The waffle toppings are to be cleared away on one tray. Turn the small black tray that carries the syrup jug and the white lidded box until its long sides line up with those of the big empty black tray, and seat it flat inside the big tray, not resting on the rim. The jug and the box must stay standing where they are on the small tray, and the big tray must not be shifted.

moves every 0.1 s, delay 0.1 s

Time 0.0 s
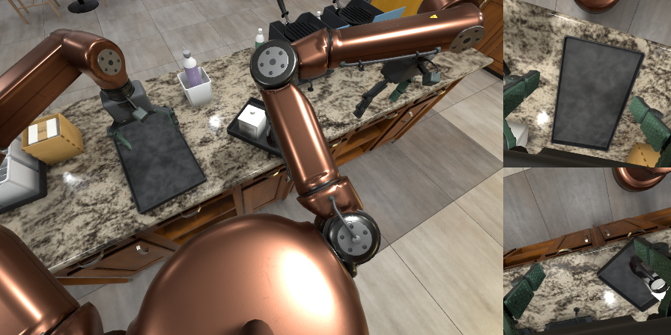C561 R597617371500600500411500454138e512573353 L422626348500600500412500453138e375574276

hold
R500502500 L500502500
R500506500e501514505 L500507500e498513503
R500513500e501526508 L500514500e497524505
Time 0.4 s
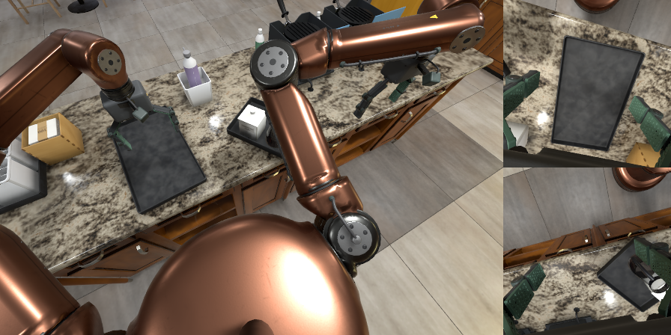C561 R597617371500600500411500453138e512574354 L422626348500600500412500453138e374575276

R499521500e502537511 L500522500e495535507
R499528501e501541511 L499528501e495538507
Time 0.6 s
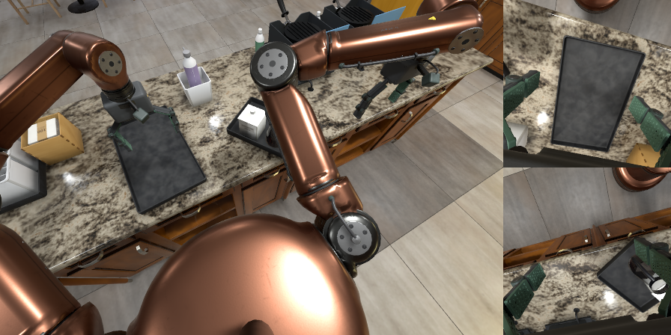C561 R597617370500600500412500453138e512577355 L422627347500600500412500453138e374578277

R499532501e501543511 L499532500e494540507
R500532500e501542511 L500532500e494539506
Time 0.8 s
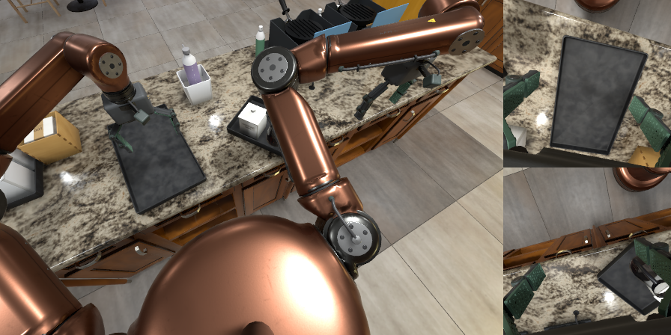C561 R598618369500600500412500453138e513580355 L423628346500600500412500453138e374580276

R500530500e501538510 L500530500e495537506
R500527500e502535509 L500528500e495535506
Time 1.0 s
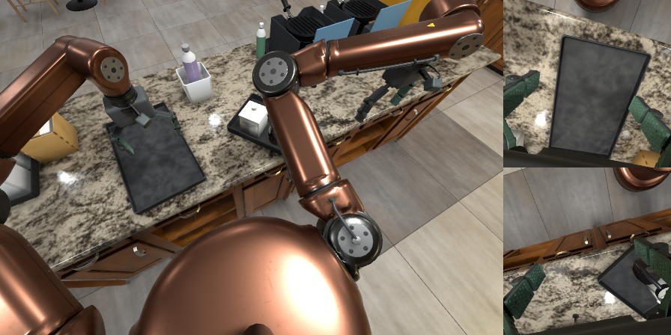C561 R598619367500600500412500453138e514582355 L423628344500600500412500453138e374582276

R501529499e501536510 L500529499e495535506
R500527499e501535510 L500527500e495534506
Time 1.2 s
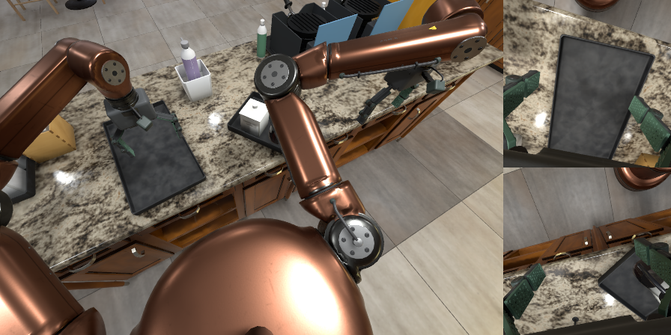C561 R599619365500600500412500453138e516583355 L424628342500600500412500453138e374583275

R500527500e501534509 L500527500e496532506
R500526500e501533509 L500526500499500500500e495533506
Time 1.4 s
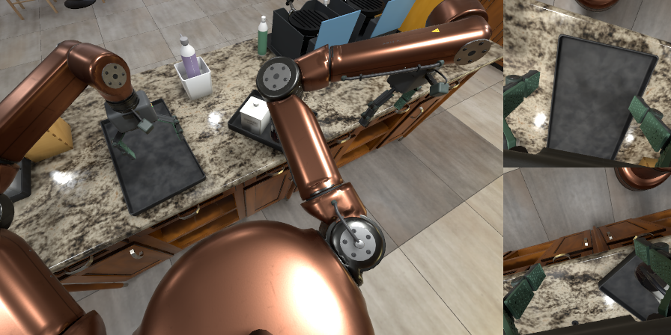C561 R601619363500600500412500453138e517585354 L425629341500600500412500453138e374584274

R500527500e501534510 L500528499e495534507
R500526499e501533510 L500527499e495534508
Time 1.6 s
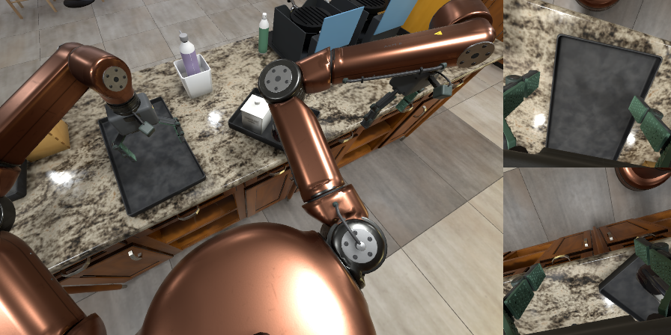C561 R602619361500600500412500453138e518586354 L427628338500600500412500453138e374585273

R500526499499500500500e502533510 L500526500e494534507
R500524499e502530510 L500523500e495530506
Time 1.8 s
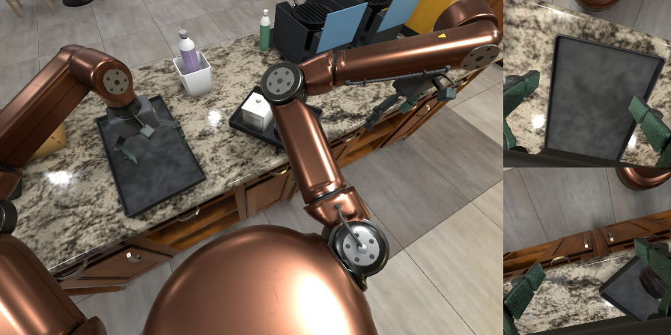C561 R603619359500600500412500453138e520587353 L428629336500600499412500453138e375586271

R500525499e502532510 L500524499e494532507
R500524499500500500500e503531511 L500523499e494531507
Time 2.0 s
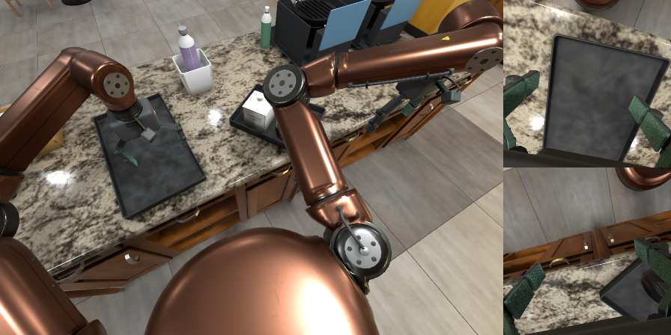C561 R604619356500600499412500453138e521588352 L429628334500600499412500453138e375587270

R501521499e504530511 L500520499e495532508
R501514499e505523510 L501513499501500500500e497525507
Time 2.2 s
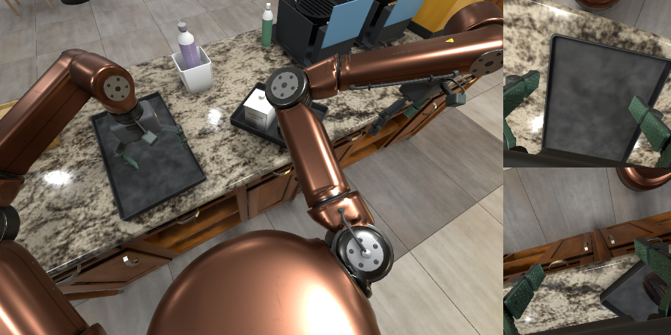C561 R605618354500600499412500453138e523588352 L430628331500600499412500453138e375588269

Re505514506 Le498515505
L501501498
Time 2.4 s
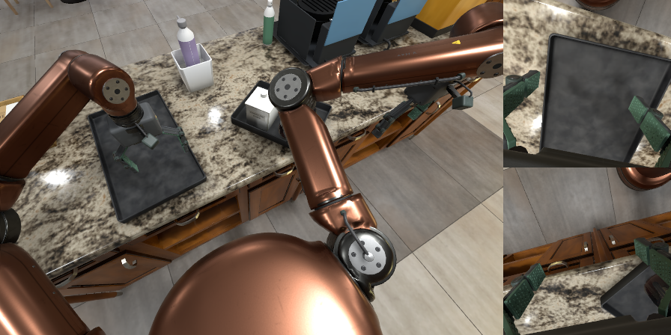C561 R607617351500600499412500453138e525587350 L432626328500600500412500453138e376587267

R500500499501500500500
R500500499
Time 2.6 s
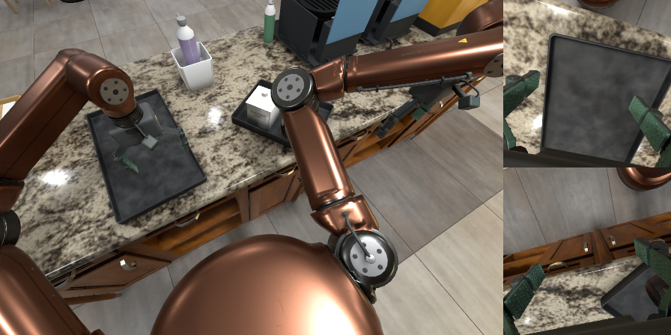C561 R607616351500600500412500453138e526587350 L432625328500600501412500453138e376587267

hold
hold
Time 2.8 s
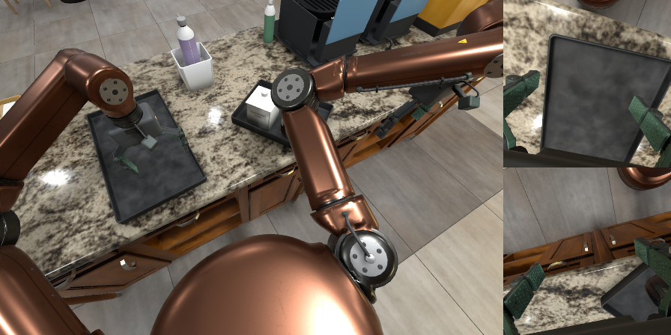C561 R607616351500600500412500453138e526587350 L432625328500600501412500453138e376587267

R501499502500498500488e500496499 L505501501500499500486
R503498504500495500475e499488497 L510501503500498500471e506494504
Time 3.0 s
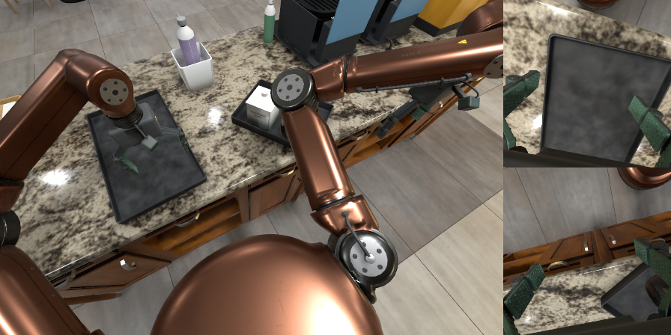C561 R607616351500600500412500453138e526587350 L432625328500600500412500453138e376587267

R506496510500491500500e499476493 L521501508500496500500e512484507
R510495514500486500466e500466490 L531501512500494499464e518482512
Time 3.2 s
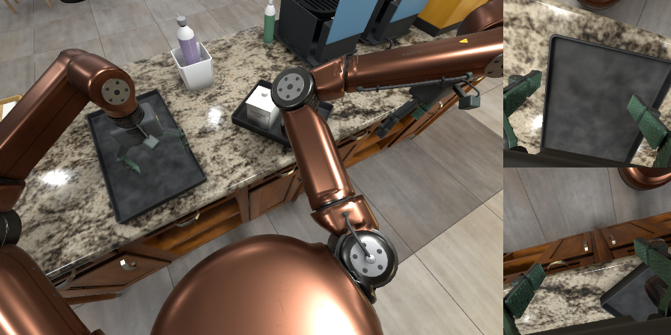C561 R608616351500600500413500451132e526584349 L434626328500600500412500452127e378585268

R512493519500482500500e503460488 L540502515501491499500e525485520
R514492522500479500469e507457486 L546503516501490499466
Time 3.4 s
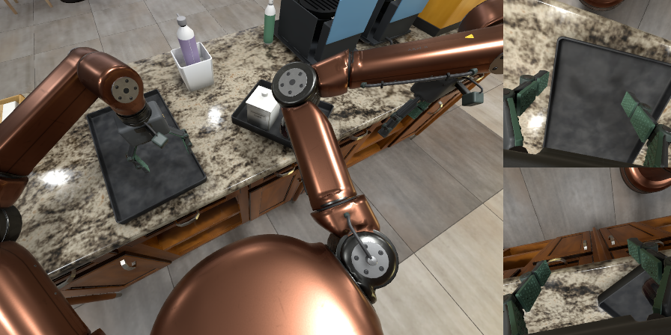C561 R609615354500600500417500444115e526577348 L439626331501600500414501449109e382582271

R513490524500478500500e509458485 L548504517502489499500
R514490524500477500474e512460485 L549503518502489498470
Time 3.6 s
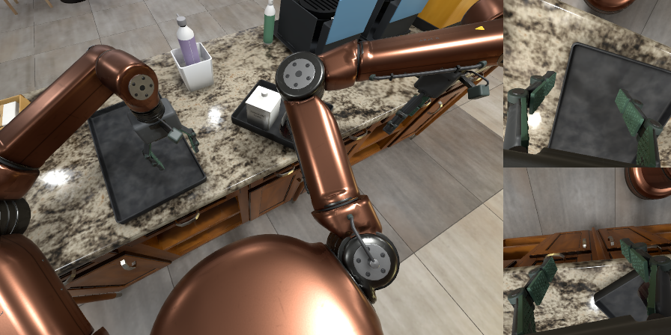C561 R612614358499600500425499434097e527570345 L447626333501600501418501443091e387581276

R514489524501477499500e515469489 L550502518502489498500
R514490524501477499480e517478493 L550502518502489498474
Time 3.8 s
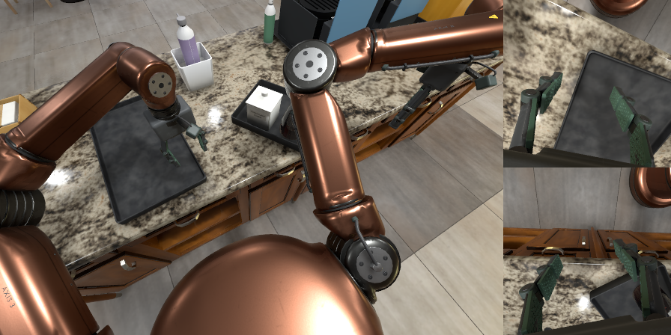C561 R614612362499600499434499425079e530564343 L455627336502600502421502438073e393581280

R514491524501477499500 L550503518502490499500
R515491525501477500479 L550503518502490499478
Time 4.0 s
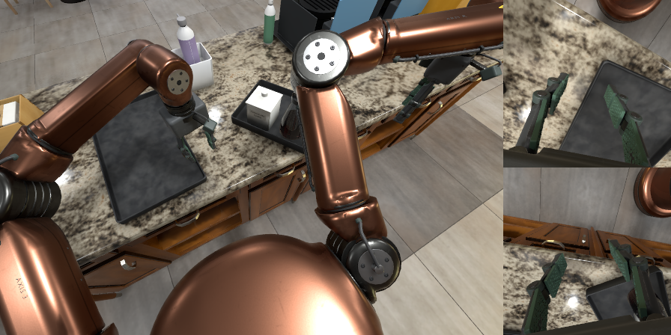C561 R616610366500600499445499416068e533561342 L464627339502600502426503433055e399580284

R515490524501477500500 L550503518502490498500
R515490523501477500483 L549503517502489498475
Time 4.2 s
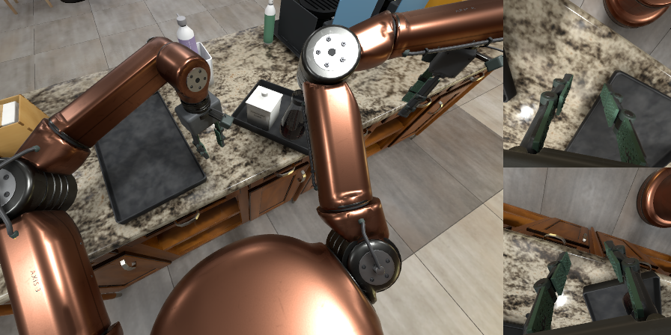C561 R619609370500600499457499410052e537559342 L472628342502600503429504429044e406580287

R514490523501477500500 L549503518502489498500
R514490524500477500479 L549503518502489499500
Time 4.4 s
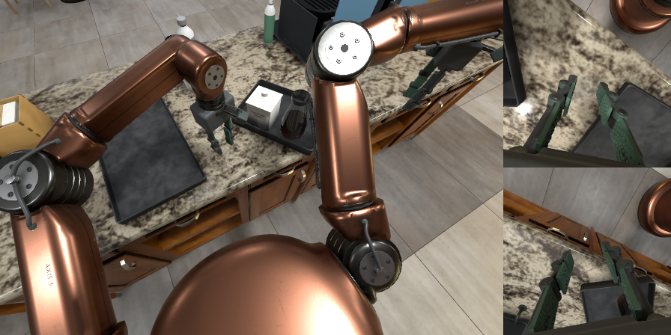C561 R621607374499600499469499405044e541558342 L480628345503600504434505425027e413580291

R514490524500477500500 L550502518502489499500
R515491523501478500500 L549503517502489499500
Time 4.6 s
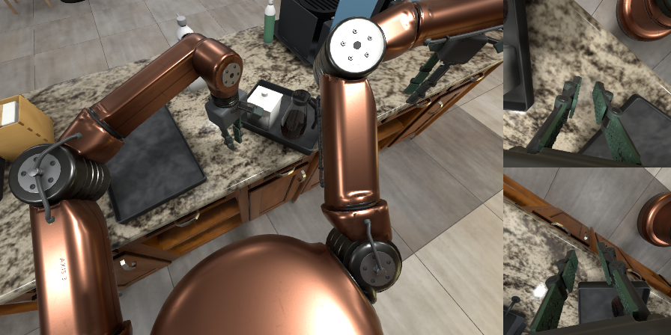C561 R624605378499600499483499402027e546557341 L489629349503600505439506421023e422579293

R513491522501479500500 L546502516502490498500
R512491520501481500500 L541503515502491498500
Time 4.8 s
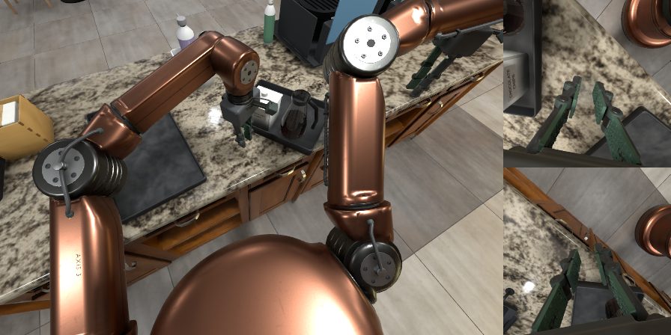C561 R626604382499600499495499400026e550556341 L497629351503600506445507417023e429579295

R509493515501485500500 L532501511502493498500
R506496510501490500500 L522501508
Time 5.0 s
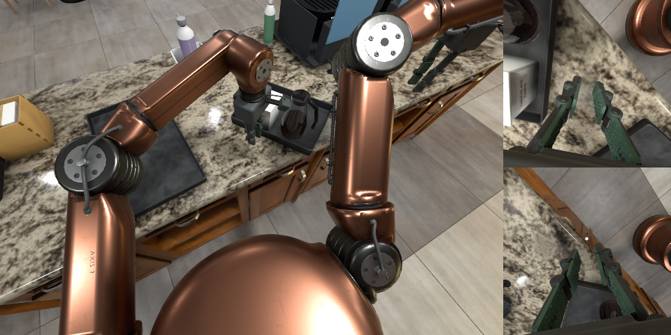C561 R628603386499600499507499400026e555555341 L504630354504600506449508414023e436579296

R503498505 L511500504
L504500501501499500500
